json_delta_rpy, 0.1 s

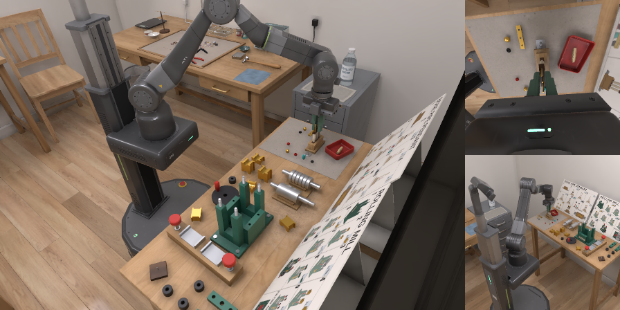R 666 176 88, 0 0 -100, 99 -16 0, 10. Base. Camera 900 -751 753, -42 64 -64, 87 49 -7

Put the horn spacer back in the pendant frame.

{"arm": {"grip": 0.20}}
